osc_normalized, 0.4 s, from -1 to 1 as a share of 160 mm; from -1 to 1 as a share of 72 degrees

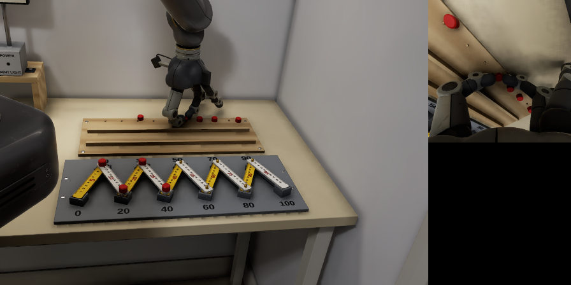R 726 68 4, 5 0 -100, 100 -8 5, 12, tips 0 -20 157, 30 122 159, 0 15 159, -30 121 161. Camera -144 -406 520, 79 35 -50, 45 -89 10

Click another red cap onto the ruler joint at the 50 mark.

[-0.012, -0.004, 0.117, 0.000, 0.000, 0.000, 0.90, 0.000, 0.009, -0.001, 0.000, -0.042, 0.032, 0.000, -0.007, 0.004, 0.000, -0.055, 0.037]
